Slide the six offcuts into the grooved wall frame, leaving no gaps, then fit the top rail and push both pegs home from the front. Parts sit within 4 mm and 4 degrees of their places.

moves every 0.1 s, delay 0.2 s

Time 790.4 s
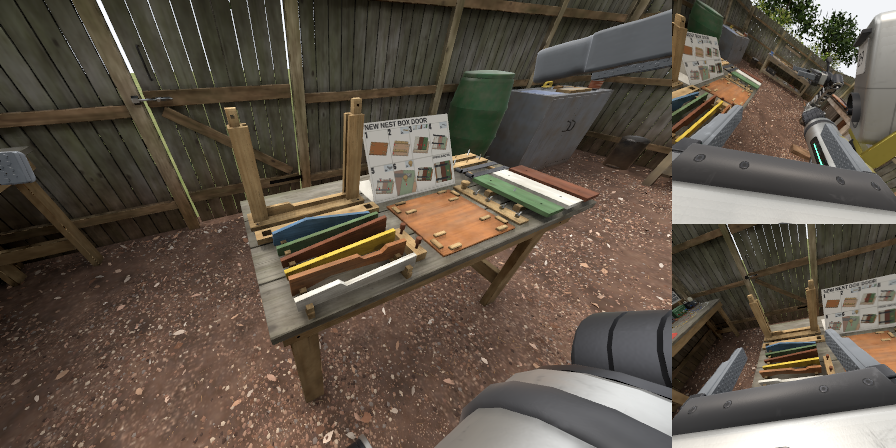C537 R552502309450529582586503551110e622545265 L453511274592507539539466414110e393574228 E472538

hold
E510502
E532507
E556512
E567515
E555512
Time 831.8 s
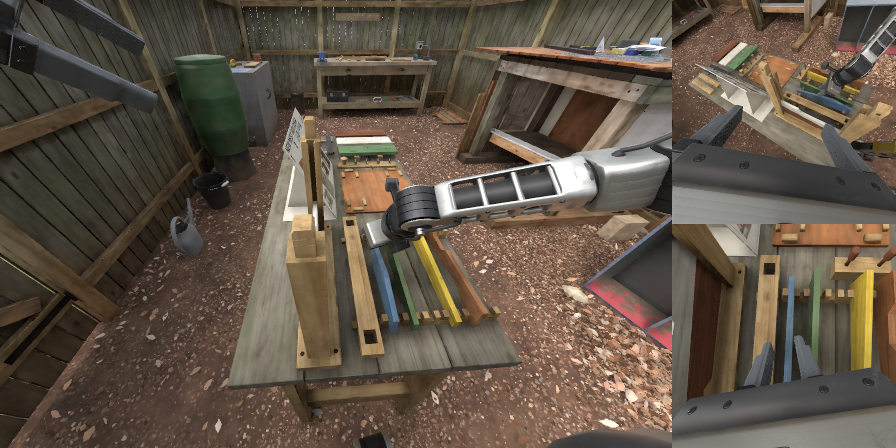C541 R527601347491585552596494527030e598529303 L447510327556562555545533417110e391539270 E489541

R502503501501506502500
hold
hold
hold
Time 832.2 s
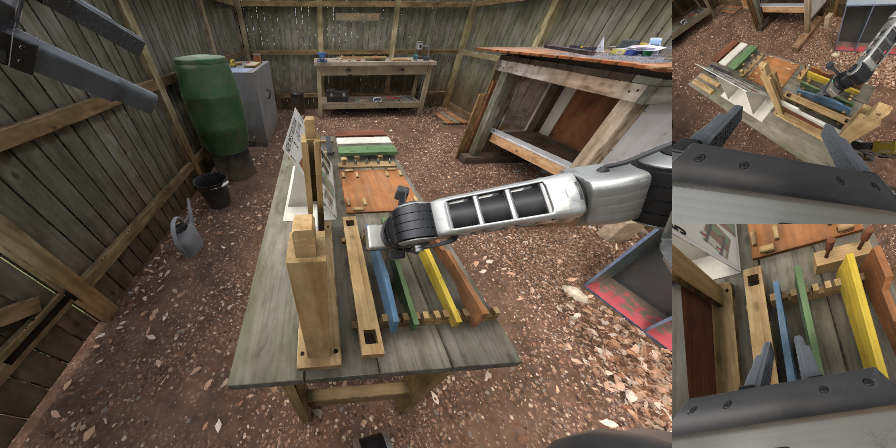C541 R529603348496582558600500508030e598533303 L447510327556562555545533417110e391539270 E489541

R500502502
R500505504
R499511507
R499516510
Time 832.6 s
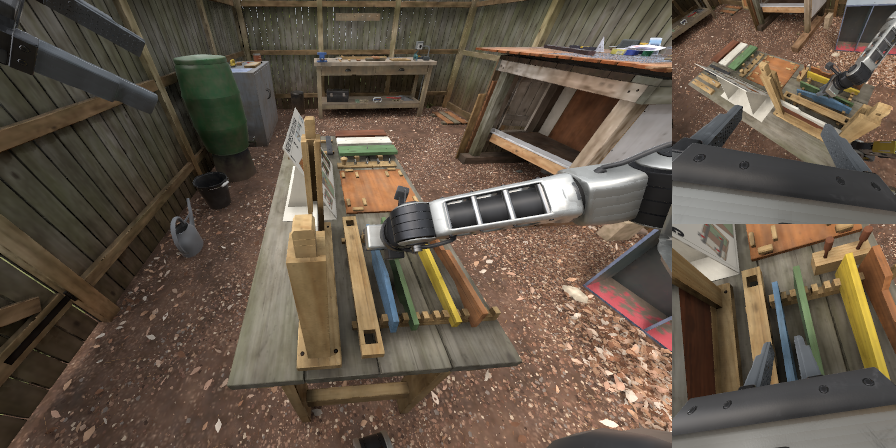C541 R529604349496581558600500507030e597533304 L447510327556562555545533417110e391539271 E489541

R499519513e492506505
R498519514e490505506
R498518514501501500500
R499517513
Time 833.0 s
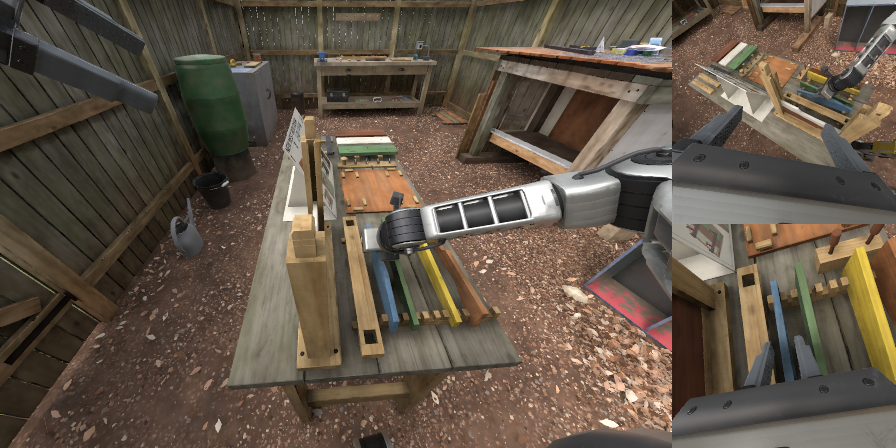C541 R529611353496582558600500507030e595536305 L447510327556562555545533417110e391539270 E489541

R499512509
R499507505
R500503502
hold
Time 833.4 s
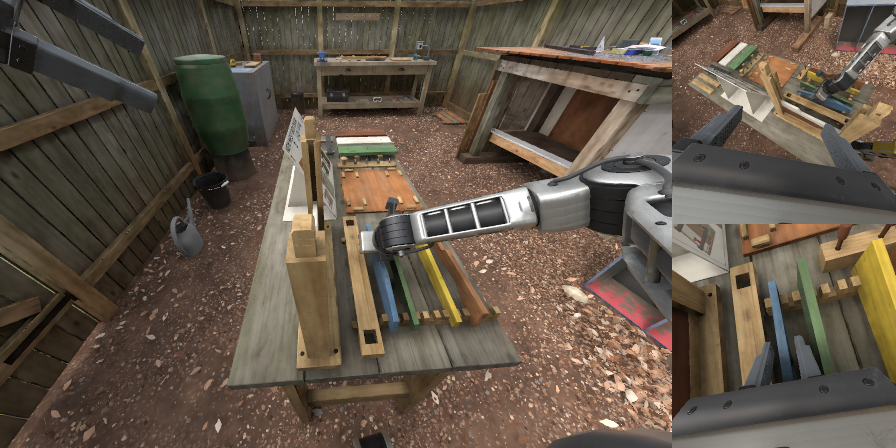C541 R528617358497581558600500506030e591539307 L447510327556562555545533417110e391539270 E489541

hold
R500500500500500500470
hold
hold
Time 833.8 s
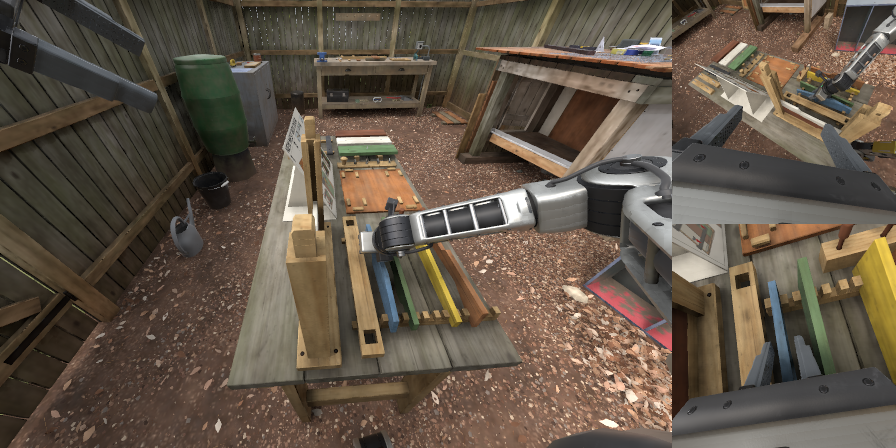C541 R528617358496581558600500507030e591539307 L447510327556562555545533417110e391539271 E489541

hold
R500499500
R500492500
R500483500
R500468500
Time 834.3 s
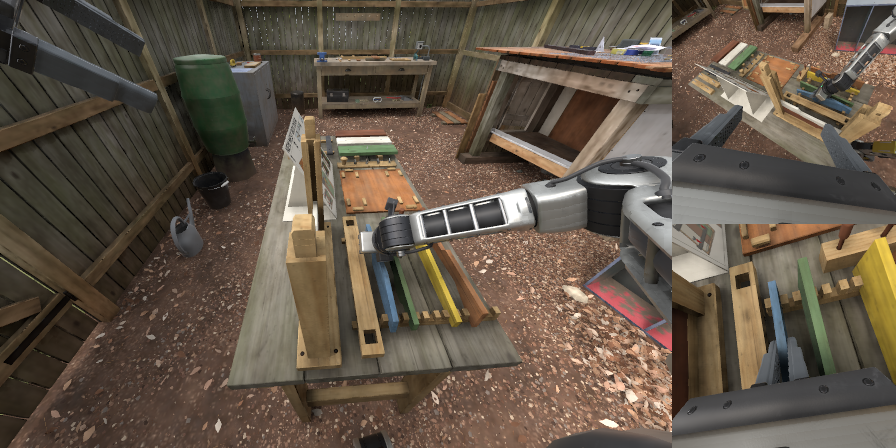C541 R528617358496581558600500507012e591539307 L447510327556562555545533417110e391539271 E489541

R499455500e508476497
R497447500e505471497
R494445500
R490446499500500500500
